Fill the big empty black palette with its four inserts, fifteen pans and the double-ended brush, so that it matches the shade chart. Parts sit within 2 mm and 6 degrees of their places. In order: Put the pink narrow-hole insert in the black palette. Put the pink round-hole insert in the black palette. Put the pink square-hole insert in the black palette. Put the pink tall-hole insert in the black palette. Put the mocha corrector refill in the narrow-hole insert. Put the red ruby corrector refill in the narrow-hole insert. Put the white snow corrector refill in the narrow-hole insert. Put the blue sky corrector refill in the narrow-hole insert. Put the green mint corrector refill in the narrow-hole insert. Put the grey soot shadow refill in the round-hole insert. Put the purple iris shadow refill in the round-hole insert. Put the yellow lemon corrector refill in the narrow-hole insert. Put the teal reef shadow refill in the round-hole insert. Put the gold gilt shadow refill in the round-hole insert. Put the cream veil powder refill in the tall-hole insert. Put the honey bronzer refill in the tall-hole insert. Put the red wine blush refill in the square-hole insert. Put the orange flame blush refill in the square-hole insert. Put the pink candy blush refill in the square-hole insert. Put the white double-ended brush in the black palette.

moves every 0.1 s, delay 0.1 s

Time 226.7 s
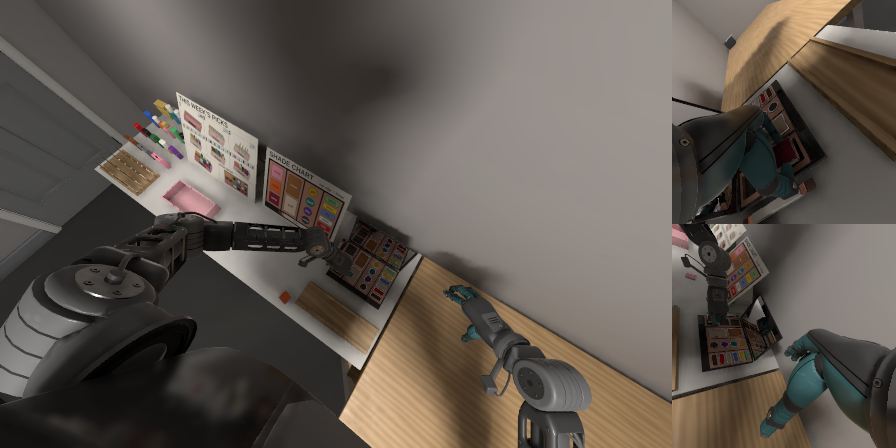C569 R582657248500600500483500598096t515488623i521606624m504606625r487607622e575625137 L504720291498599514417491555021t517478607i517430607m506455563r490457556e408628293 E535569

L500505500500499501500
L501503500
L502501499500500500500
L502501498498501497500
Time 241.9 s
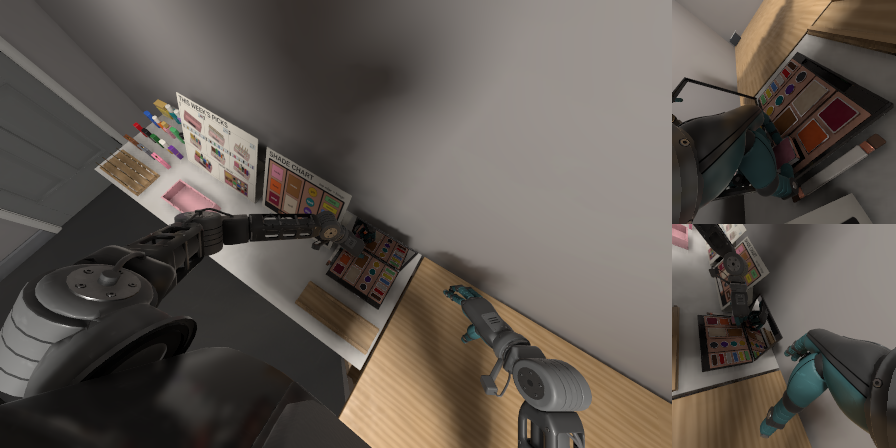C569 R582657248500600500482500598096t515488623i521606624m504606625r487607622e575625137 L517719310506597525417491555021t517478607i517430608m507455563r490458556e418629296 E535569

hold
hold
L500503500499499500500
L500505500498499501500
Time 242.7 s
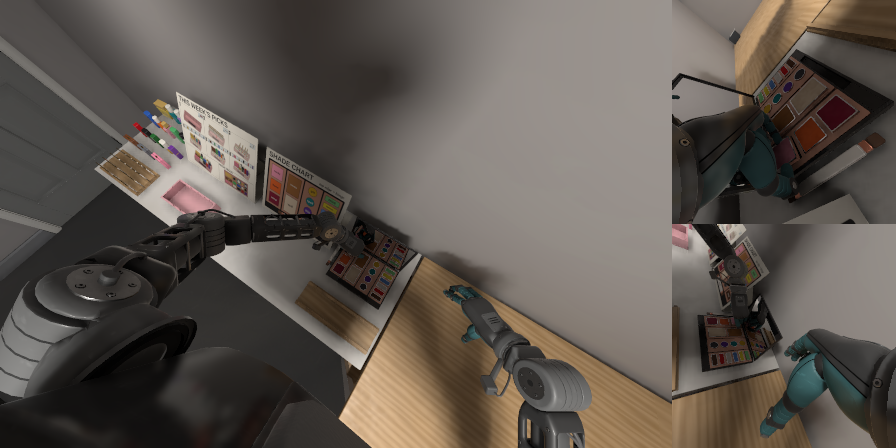C569 R582657248500600500482500598096t515488623i521606624m504606625r487607622e575625137 L517721310505597524417491555021t517478607i517430608m507455563r490458556e420630295 E535569

L501501498497500495500
L499502499495501493500
L498502499496501494500
L498502499498500498500
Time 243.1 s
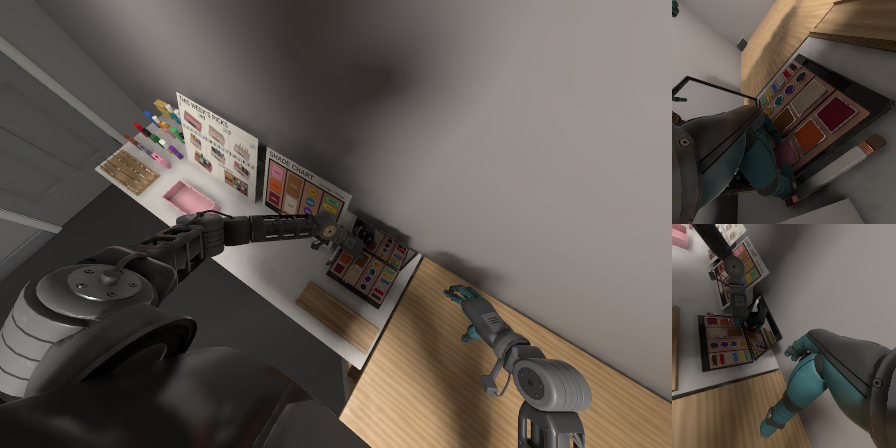C569 R582657248500600500483500598096t515488623i521606624m504606625r487607622e575625137 L518722310513597519417500556021t517478607i517430608m507455563r490458556e419630295 E535569

L498502499497500501500
L499503500495500503500t501496499i501505498
L500503500496500503500t500499500i500502500
Lt500501500i500499500
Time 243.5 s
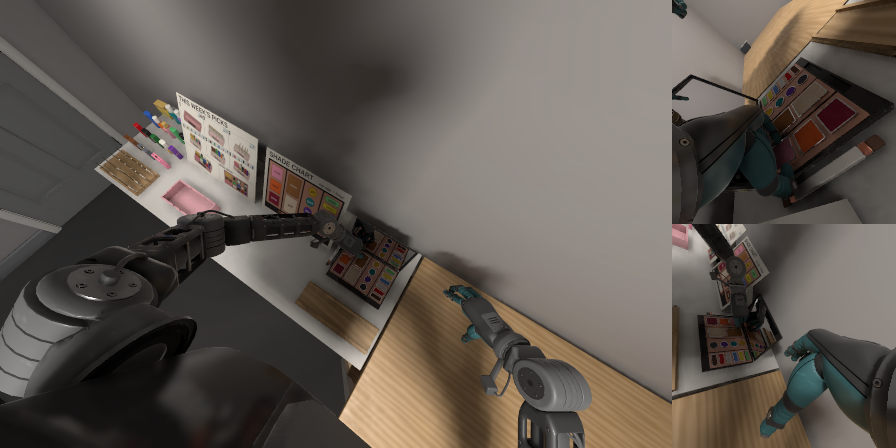C569 R582657248500600500482500598096t515488623i521606624m504606625r487607622e575625137 L517722309510599514417501555021t517478607i517429607m507455563r490458556e420630295 E535569

L499502499t499504500i499497500
Li500496500
Li500497501
L500501500
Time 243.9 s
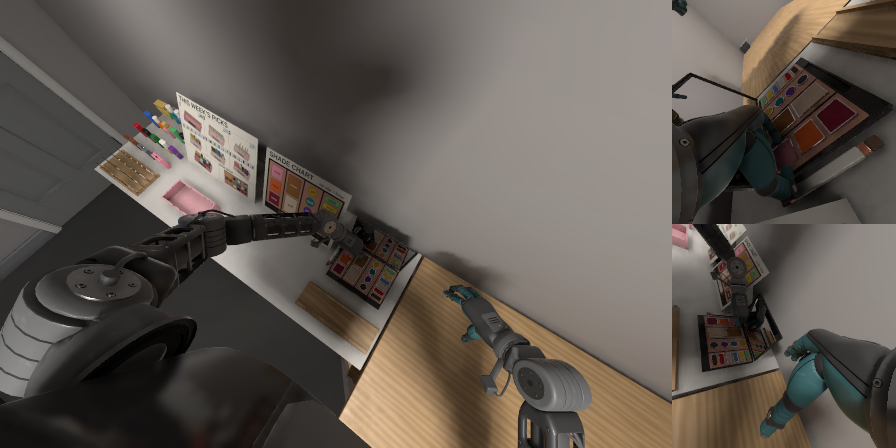C569 R582657248500600500483500598096t515488623i521606624m504606625r487607622e575625137 L517722309510599514417501555025t516481606i517427607m507455563r490458556e420630295 E535569

L500496500
L499492499t500502500i499498501
L500492499t501500500i499498500m500500502r500501501
Lt500499500m500501506r500501505
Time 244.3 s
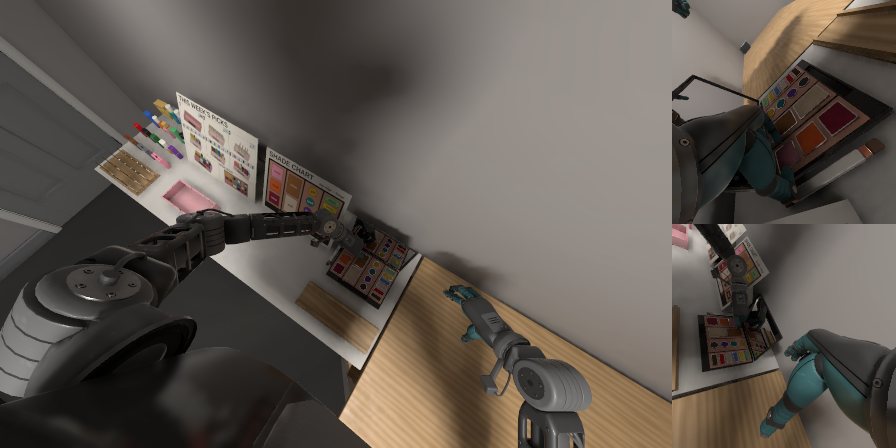C569 R582657248500600500482500598096t515488623i521606624m504606625r487607622e575625137 L517720309510599514417500555027t516482607i516425608m507455564r490458557e419630296 E535569

hold
Lm500500506r500501506
Li500501500m500500506r500501505
L496499496499500501500t501488500i501512500r500501505
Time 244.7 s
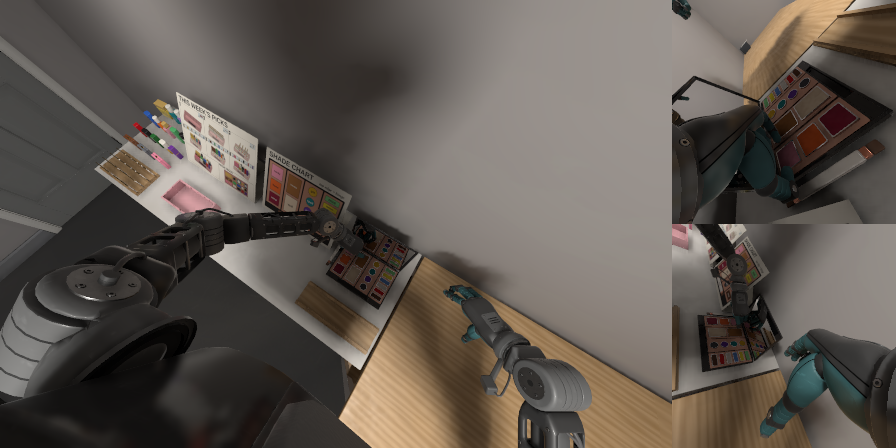C569 R582657248500600500482500598096t515488623i521606624m504606625r487607622e575625137 L517720309510599514417500555025t516481607i516425608m507456572r490460564e419630296 E535569

L488496487498500502500t500498499i500502499r500500502
L475493480496501503500t501498500i501503500r500500501
L462489476493501504500t501497500i500501500
L457492487492501505500t500502500i501505500
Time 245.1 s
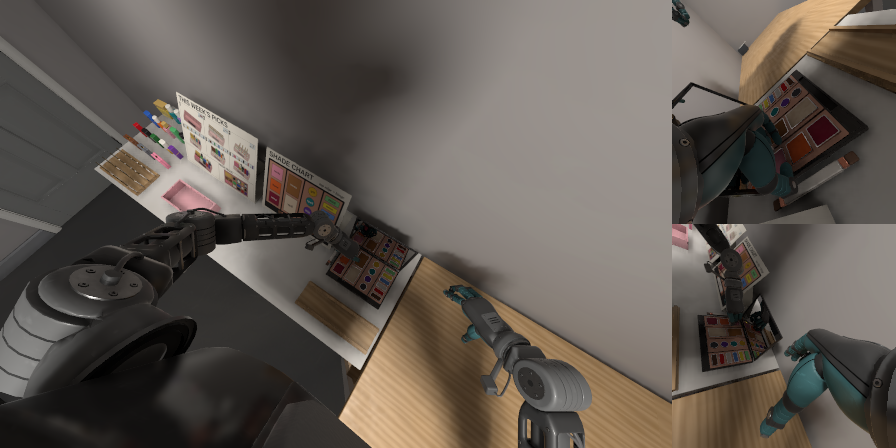C569 R582657248500600500482500598096t515488623i521606624m504606625r487607622e575625137 L508717302506599509417500556018t517476607i517430608m507456574r490460566e410627295 E535569

L461499503493501505500t500499500i500504500m500500501
L472507514495501504500t500497500i500504500
L483511512496500503500t500496500i500503500
L491511506t500496500
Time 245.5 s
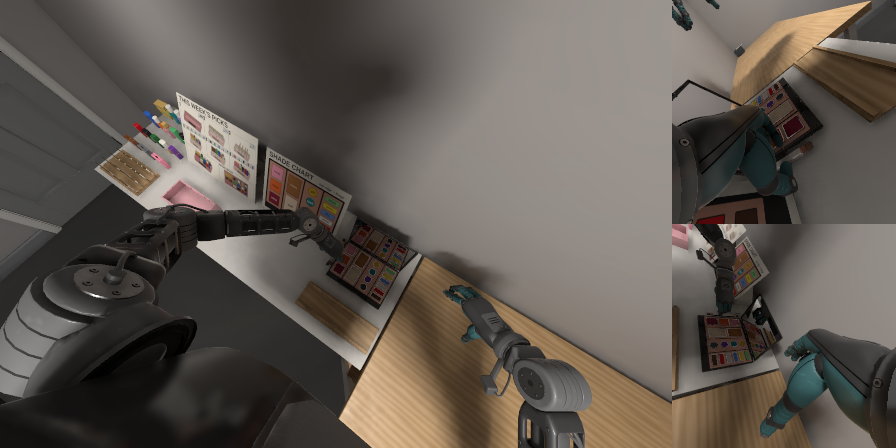C569 R582657248500600500483500598096t515488623i521606624m504606625r487607622e575625137 L495718304500600501417500556012t517473607i518435608m507456574r490460566e405624296 E535569

Lt500497500
Lt500499499i500502499m500500499
Lt501498500i500501500m499500500
Lt500500499i500502499
L500501500t500501500i500500501
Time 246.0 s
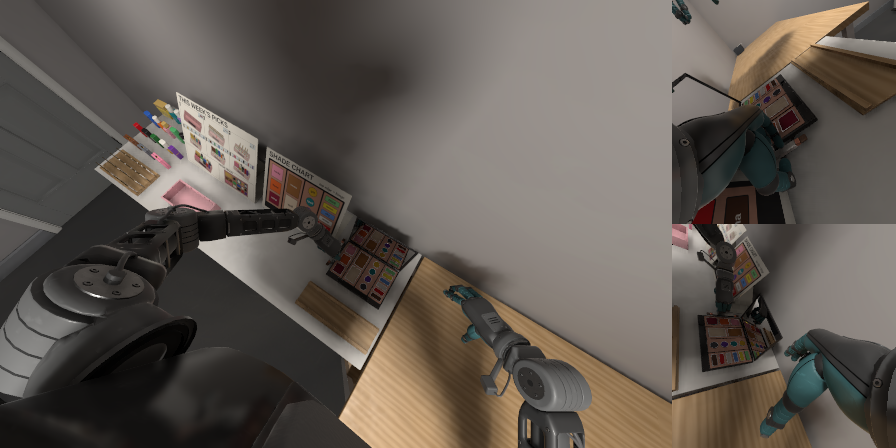C569 R582657248500600500482500598096t515488623i521606624m504606625r487607622e575625137 L495720305500600500417500556008t517470606i518437607m506457574r490460566e405625296 E535569

L500504501t500499500
L500508502i500499501
L500508501t500499500
L500506500
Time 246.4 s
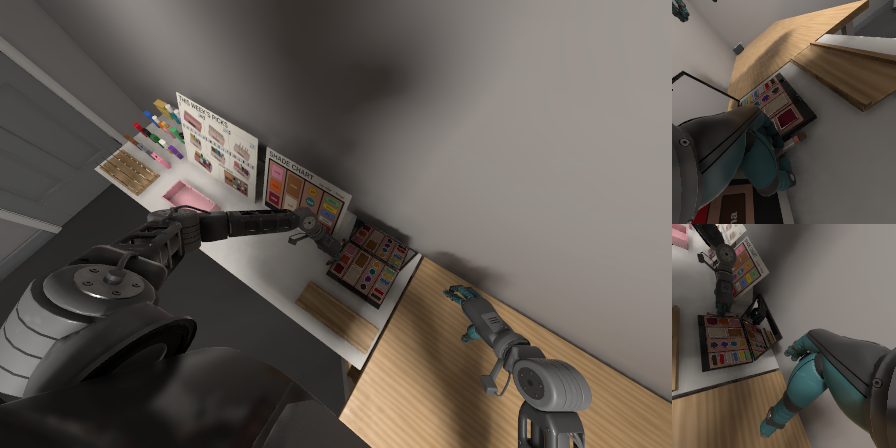C569 R582657248500600500483500598096t515488623i521606624m504606625r487607622e575625137 L495722305500600500417500556008t517469606i518437608m506456574r490460566e407626295 E535569

L497504498
L494503496
L487503491i499499501
L482503487
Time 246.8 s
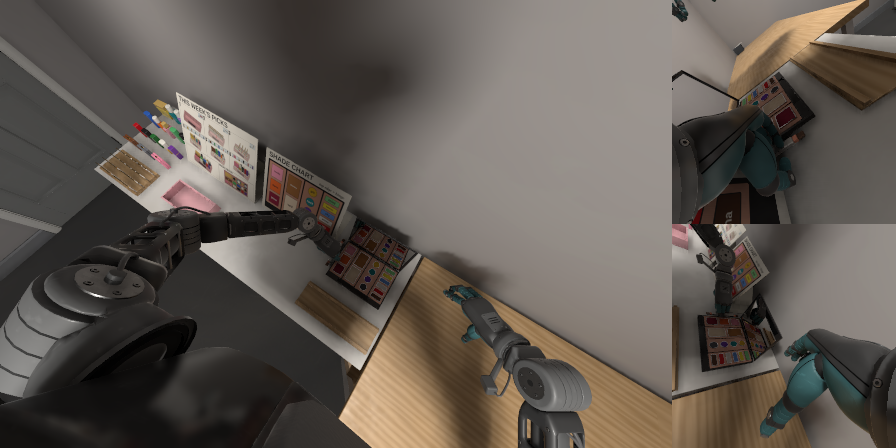C569 R582657248500600500482500598096t515488623i521606624m504606625r487607622e575625137 L493723304501600500417500556008t517470606i518437607m506456574r490460566e405626295 E535569

L479503484
L479503484
L478503483i499499502e483492498
L478503484
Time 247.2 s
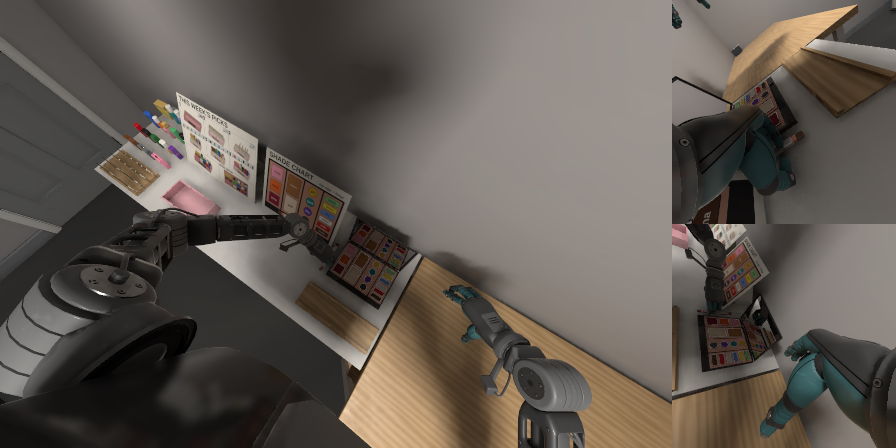C569 R582657248500600500483500598096t515488623i521606624m504606625r487607622e575625137 L485722298501600500417500556008t517470606i518437607m506456574r490460566e398623293 E535569

L478503484
L478503483
L478503483
L479502484i499498502
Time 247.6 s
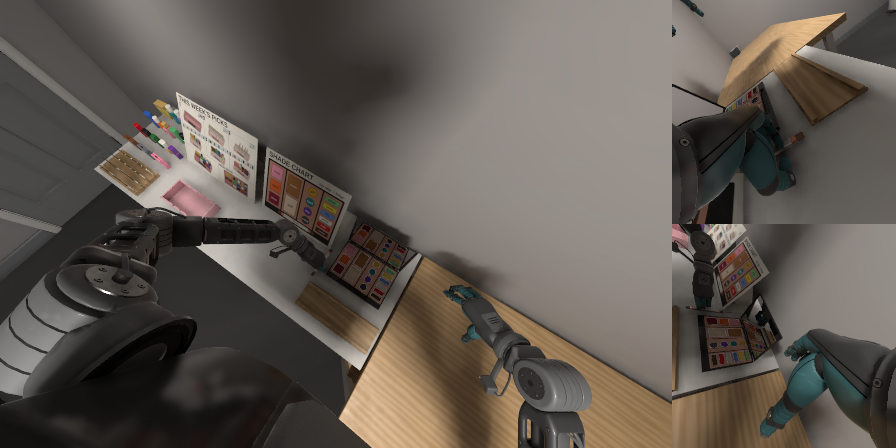C569 R582657248500600500482500598096t515488623i521606624m504606625r487607622e575625137 L478722293501600500417500556008t517470606i518437607m506456574r490460566e392619292 E535569

L486499489
L494495494499501501500
L509491501500507500500
L520490505500512500500i500501500
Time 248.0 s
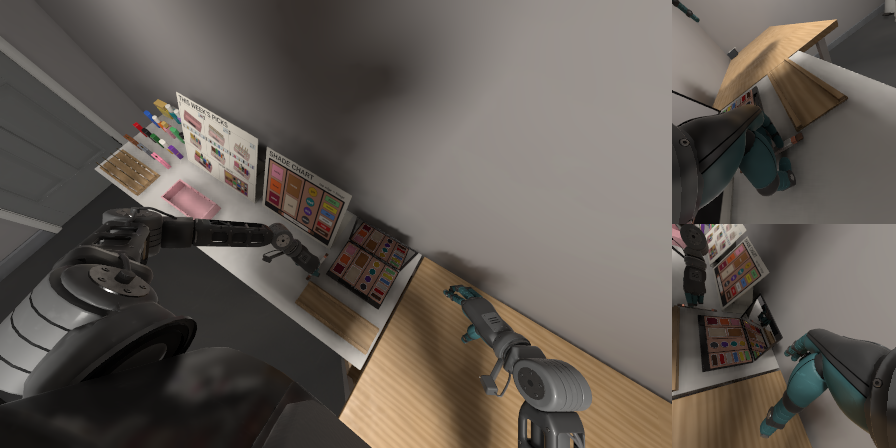C569 R582657248500600500482500598096t515488623i521606624m504606625r487607622e575625137 L477720291500600500421500561009t517470606i517435609m506456574r490460566e390617292 E535569

L522496505500513500500i500501499
L516504504500510500500
L507506502500506500500i500501499
hold
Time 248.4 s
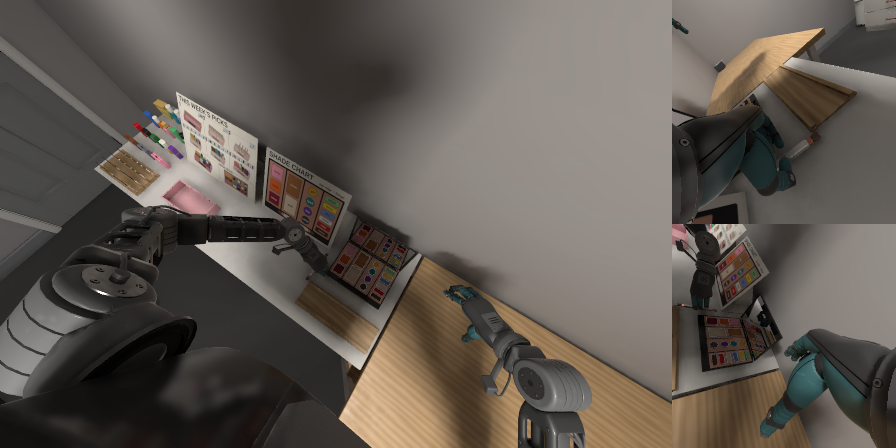C569 R582657248500600500482500598096t515488623i521606624m504606625r487607622e575625137 L483721292500600500429500570009t517470606i517436608m506456574r490460566e397621294 E535569

L500500500
hold
hold
L502502502500494500500
L503503504500490500500
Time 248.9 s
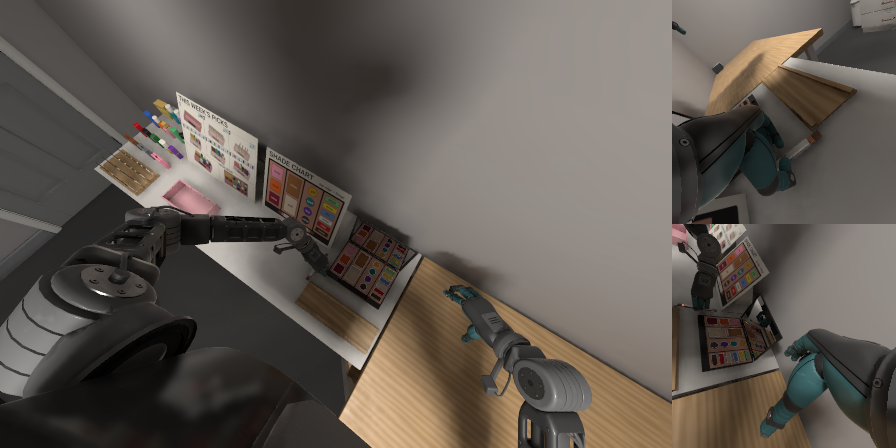C569 R582657248500600500482500598096t515488623i521606624m504606625r487607622e575625137 L483721292500600500428500570009t517470606i518436608m506456574r490460566e397621294 E535569

L502506503500491500500
L501508501
L500508499
L500505499t500495500i501506499
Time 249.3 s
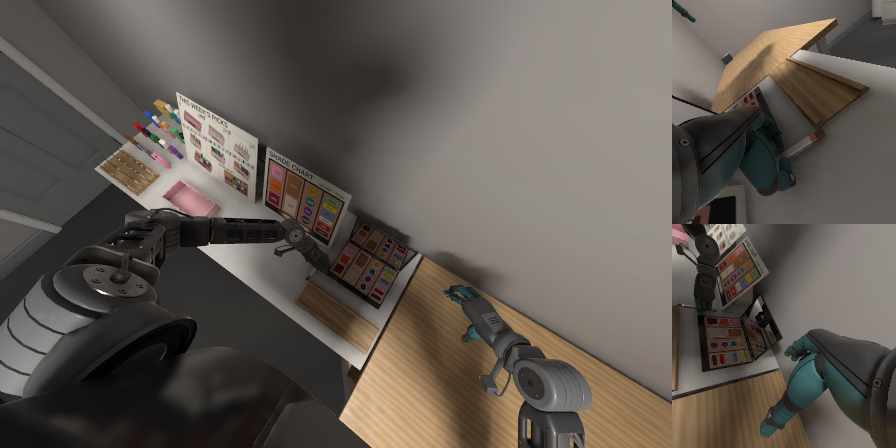C569 R582657248500600500483500598096t515488623i521606624m504606625r487607622e575625137 L483724293500600500422500562009t517470606i518436608m506456574r490460566e397623292 E535569

hold
L500501501i501505500
Li500505500
Lt500502499i500501499
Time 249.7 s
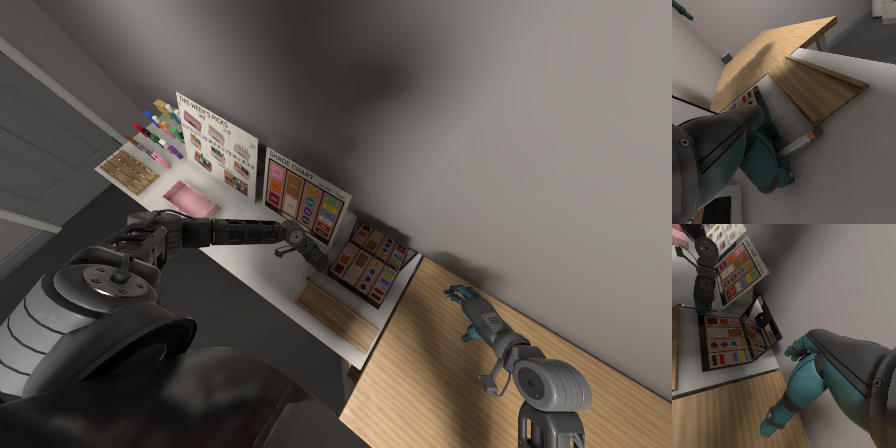C569 R582657248500600500482500598096t515488623i521606624m504606625r487607622e575625137 L483724293500600500422500562002t517466606i518441608m506457574r490460566e397623292 E535569

Lt501499499i501503498m501500498r500500498
Lt501496498i501505497m501500497r500500497
Li501504498
L500499499t500494498i500506498m500500497r500500497
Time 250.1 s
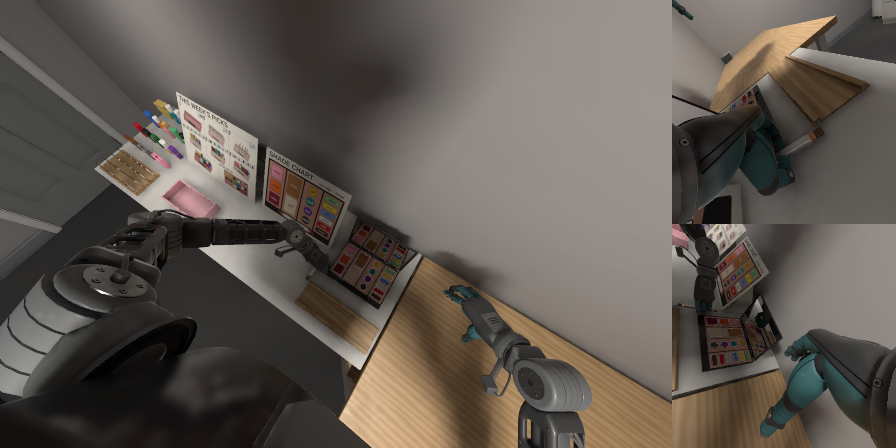C569 R582657248500600500483500598096t515488623i521606624m504606625r487607622e575625137 L483724293500600500422500562002t518466606i519442607m507457572r490460563e397623292 E535569

L500494499i501506498m500500497r500500497
L499489500m500500497
L499484501i501506497m500500497r500500497
L501482500500499500500
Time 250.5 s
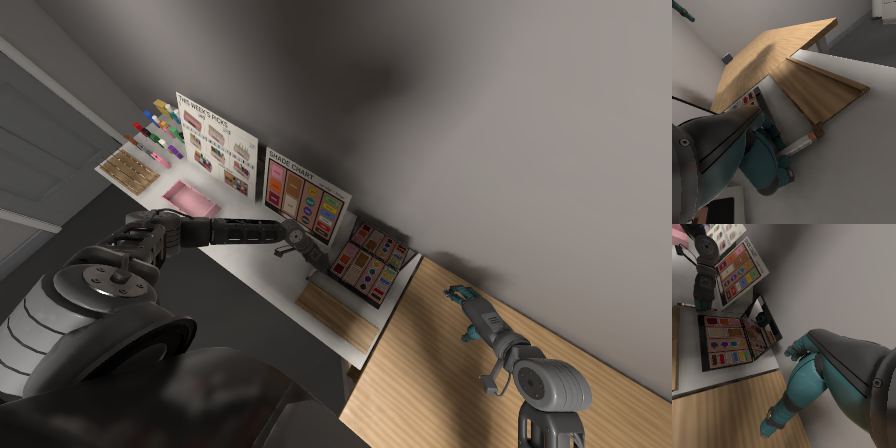C569 R582657248500600500482500598096t515488623i521606624m504606625r487607622e575625137 L483721293500600500422500562001t517466606i519442608m507456568r490460560e396621293 E535569

L505484497500493500500m500500497r500499497
L509488494500485499500
L515492489500476499500m500500497r500499498
L520493487500470498500
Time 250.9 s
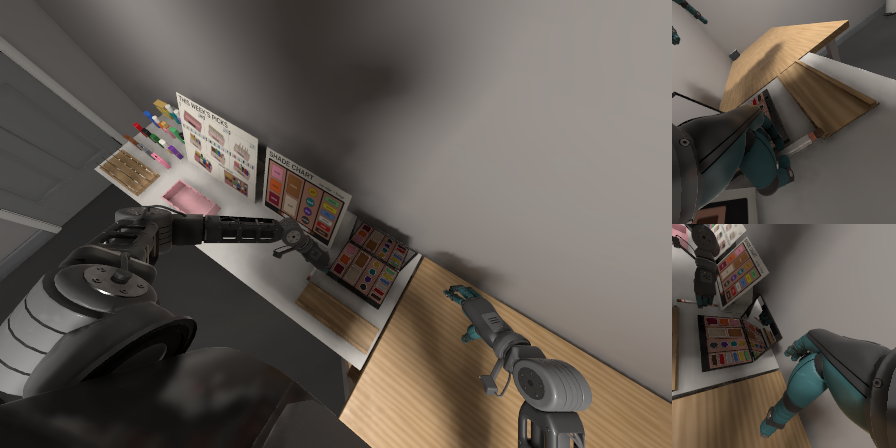C569 R582657248500600500482500598096t515488623i521606624m504606625r487607622e575625137 L486716291501600500414500551001t517466606i518442608m507456565r490459557e392619292 E535569

L525493484500466497500
L526495483500465497500m500499499r500498499
L527497483500465497500
L526498484500465497500e509537413
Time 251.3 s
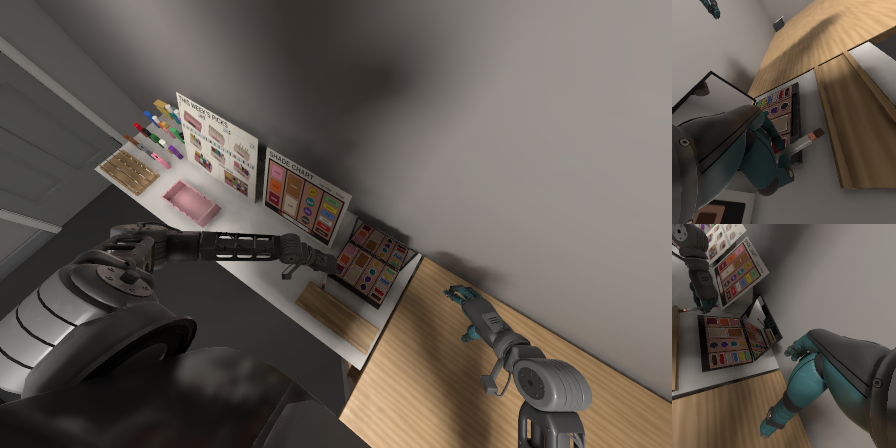C569 R582657248500600500482500598096t515488623i521606624m504606625r487607622e575625137 L495713285504600501400503508002t517466606i518442608m507456563r490457556e390628275 E535569

L525500485501465497500
L523502485501464498500
L523505486501464499500e544516400
L523506485501465499500e549506414
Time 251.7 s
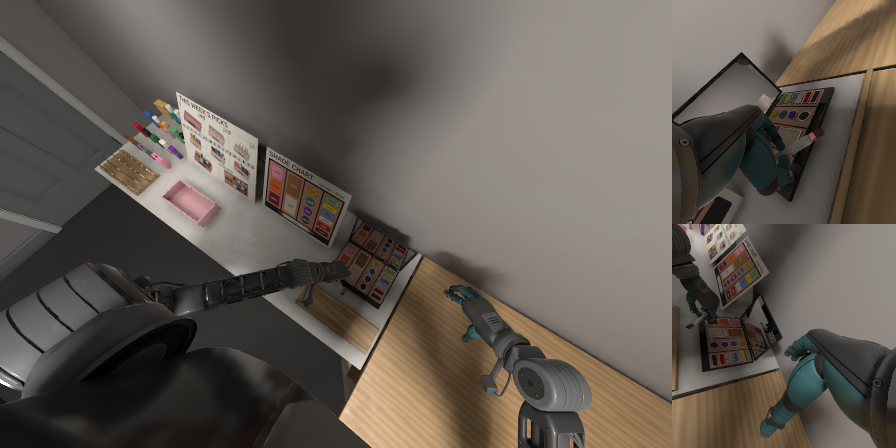C569 R582657248500600500482500598096t515488623i521606624m504606625r487607622e575625137 L506713279507600504408508461002t517466606i518443608m507455563r490457555e401639237 E535569

L521507486501468499500e549500433
L519507487501471499500e546496447
L516507489501476499500e539495462
L513507491500481499500e531495475
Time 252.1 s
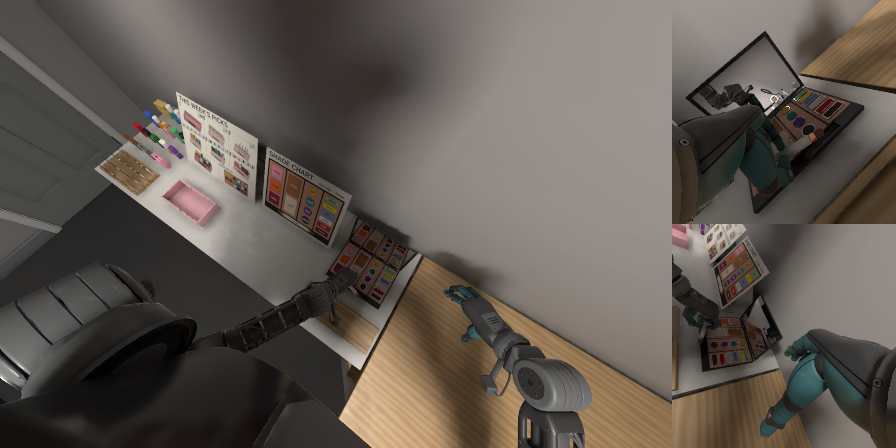C569 R582657248500600500483500598096t515488623i521606624m504606625r487607622e575625137 L514716274506600507432510427002t517466606i518443608m507455563r490457555e419638215 E535569

L508506495500487499500e520497487
L505504497500492500500e512499495
L503502498501496500500e505500499
hold
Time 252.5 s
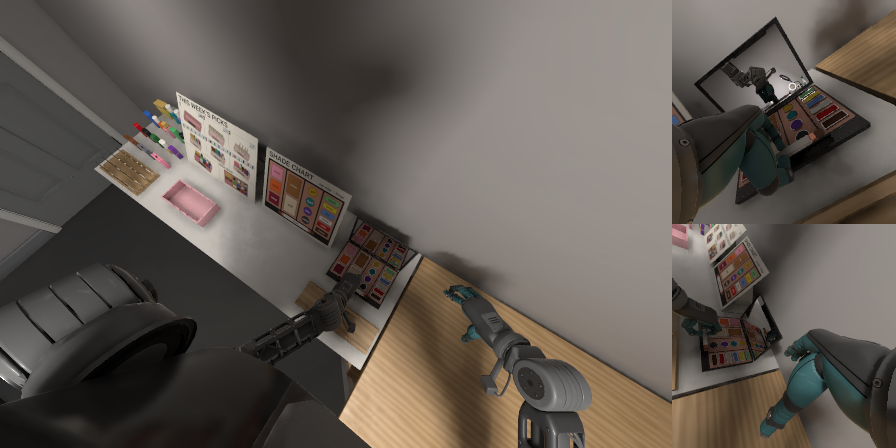C569 R582657248500600500482500598096t515488623i521606624m504606625r487607622e575625137 L517718272506599508445510417002t517466606i518443608m507455563r490457555e424638212 E535569

hold
hold
L500500499
L500501498500501499500e495502506
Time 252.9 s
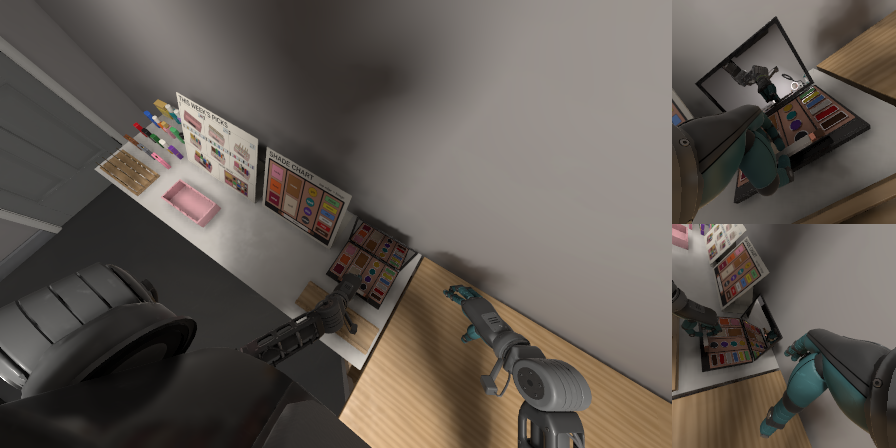C569 R582657248500600500483500598096t515488623i521606624m504606625r487607622e575625137 L517718272506599509446511417002t517466606i518442608m507455563r490457555e424638212 E535569

L500506498e494504510
L500511499e495506513
L500510499e498505511
L500507500e497504510
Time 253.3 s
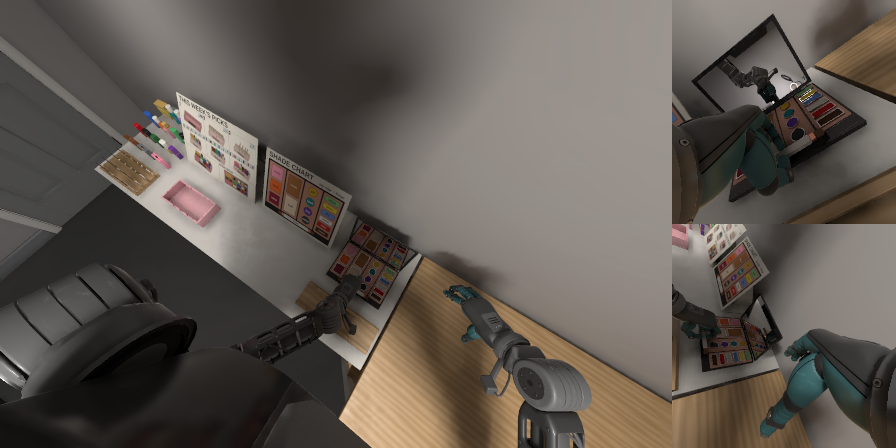C569 R582657248500600500483500598096t515488623i521606624m504606625r487607622e575625137 L517721271507599509445511417002t517466606i518442608m507455563r490457555e422639216 E535569

L499503500499500501500e496503510
L499502499498500502500e496504510
L499501499497500502500e497504512
L500501500496500503500e498504513
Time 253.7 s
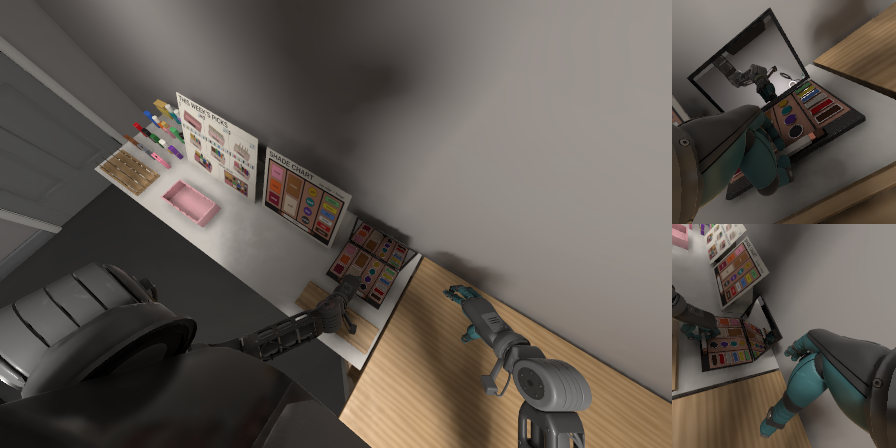C569 R582657248500600500482500598096t515488623i521606624m504606625r487607622e575625137 L517722271505600507445508417002t517466606i518442608m507455563r490457555e421641220 E535569

L501500501496500503500e499504513
L501500501496500502500t501496498i501505497
L501500500497500501500t500499499i500502499e499503508
Lt500501500i500499500
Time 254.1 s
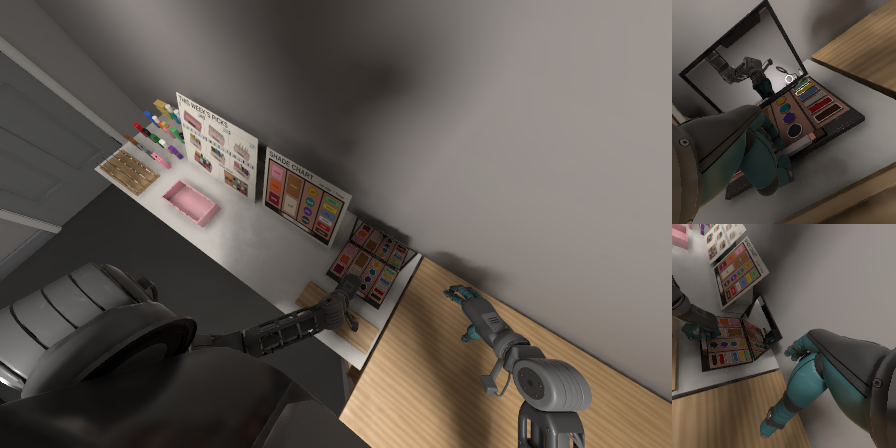C569 R582657248500600500482500598096t515488623i521606624m504606625r487607622e575625137 L517722271502600502445503416002t518466606i518442608m507455563r490457555e421642224 E535569

Lt500503500i500496500
Lt500505501i500495500
hold
Lt500501500i499497500m500501504r500502504
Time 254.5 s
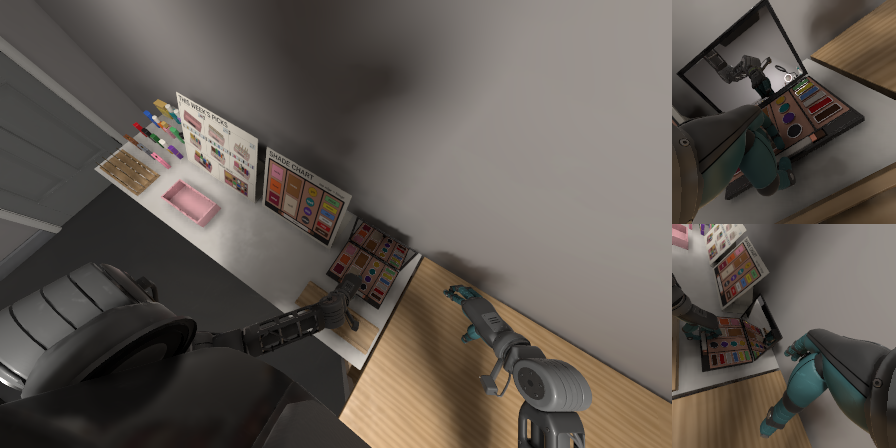C569 R582657248500600500482500598096t515488623i521606624m504606625r487607622e575625137 L517722271502600501445502416009t517470607i518438608m507455563r490457555e421642225 E535569

Lm500501505r500502505
Lm500501505
L500495500e497500503
L500491500e494500505
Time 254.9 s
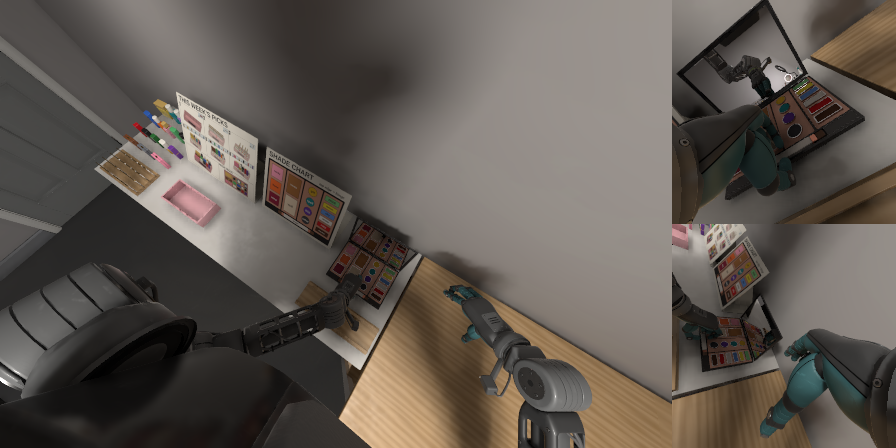C569 R582657248500600500482500598096t515488623i521606624m504606625r487607622e575625137 L517721271502600501445502416008t518470606i518436608m507457568r490459560e420642225 E535569

L499492500m500500502r500501502e495500505
Lm500500504r500501504
L500499500r500501504
Lm500500503r500500503
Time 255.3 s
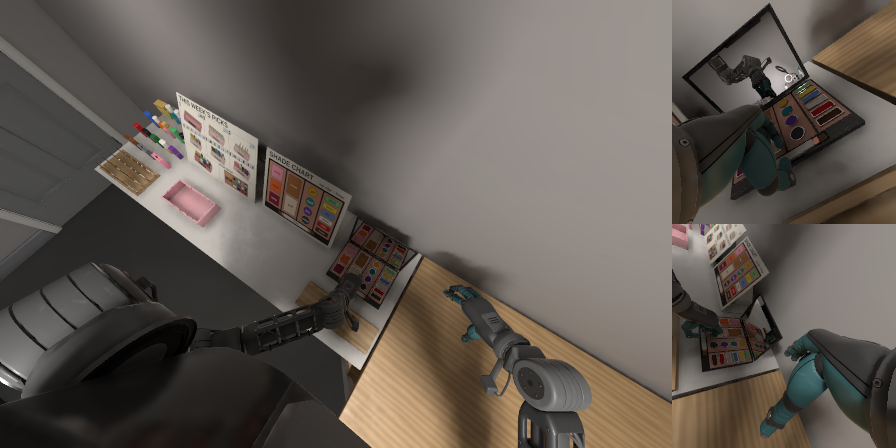C569 R582657248500600500482500598096t515488623i521606624m504606625r487607622e575625137 L517719271502600501445502416008t518470606i518436608m507457572r490460564e419642226 E535569

Lr500500502
Lm500500502
L498499500t499506500i499494500
L492491500t498518505i498483504e486500510
L482482500t497517509i498482508e472499522
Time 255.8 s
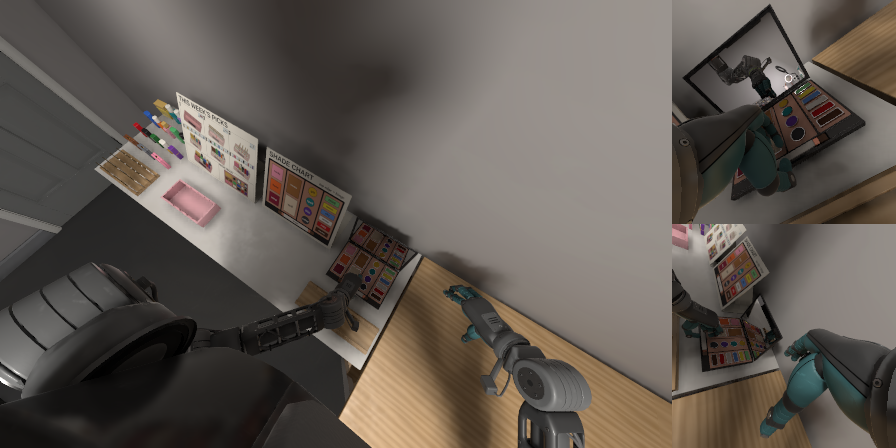C569 R582657247500600500482500598096t515488623i521606624m504606625r487607622e575625137 L516718271502600501445502416018t517476608i517430609m507457574r490460566e417642227 E535569

L470473500500501501500t497514508i498486507e459494524
L460469500e453487514
L454468499t500503501i500498501e451481505
L451469500499500501500e451476503
